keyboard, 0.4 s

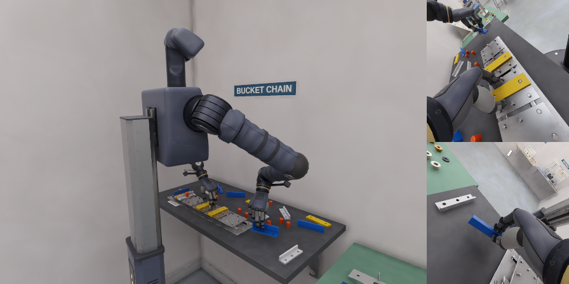R 195 546 990, -2 100 -4, -47 -4 -88, 0, tips 15 39 124, 23 55 125, 6 54 125, -10 41 58, -21 40 53. L -41 576 1294, 0 100 -2, -66 2 75, 33, tips 15 -22 124, 24 -71 126, 7 -71 125, -10 -43 56, -22 -42 51. Base. Camera 617, 0 18 98, 100 2 0

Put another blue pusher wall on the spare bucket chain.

R> a66 r19 w86 e39 x1 ring 0 1 -1 little 0 1 -2 L> d2 r28 w13 q3 x4 thumb -1 -2 0 index 0 7 0 middle 0 5 0 ring 1 3 10 little 1 3 9
